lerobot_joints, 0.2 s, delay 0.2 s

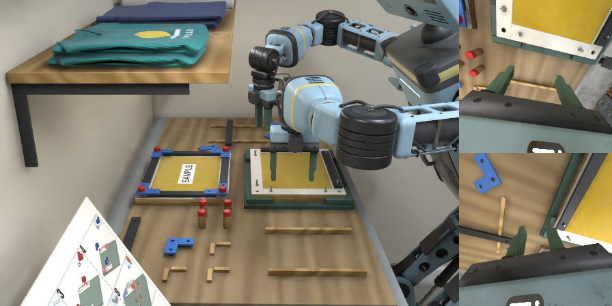R joints 135 51 -112 102 -82 79 18, 514 -284 108, 0 0 -100, -51 86 0, 37. L joints 122 32 -92 111 92 -89 -12, 457 110 121, 0 0 -100, -100 0 0, 80. Torso joints 386. Base. Camera 576 1239 655, 3 -92 -39, -100 -3 -1
{"right_j1.pos": 135.0, "right_j2.pos": 50.7, "right_j3.pos": -112.4, "right_j4.pos": 102.4, "right_j5.pos": -81.5, "right_j6.pos": 78.7, "right_j7.pos": 18.2, "right_grip.pos": 33, "left_j1.pos": 121.8, "left_j2.pos": 32.2, "left_j3.pos": -92.0, "left_j4.pos": 110.5, "left_j5.pos": 92.4, "left_j6.pos": -89.1, "left_j7.pos": -11.9, "left_grip.pos": 73, "t1.pos": 386.4, "forward.pos": 0.0, "left.pos": 0.0, "turn_left.pos": 0.0}

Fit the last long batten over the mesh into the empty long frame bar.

{"right_j1.pos": 130.9, "right_j2.pos": 49.1, "right_j3.pos": -109.7, "right_j4.pos": 83.1, "right_j5.pos": -80.9, "right_j6.pos": 81.2, "right_j7.pos": -34.8, "right_grip.pos": 33, "left_j1.pos": 121.8, "left_j2.pos": 32.2, "left_j3.pos": -92.0, "left_j4.pos": 110.5, "left_j5.pos": 92.4, "left_j6.pos": -89.1, "left_j7.pos": -12.0, "left_grip.pos": 73, "t1.pos": 386.6, "forward.pos": 0.1, "left.pos": 0.0, "turn_left.pos": 0.0}
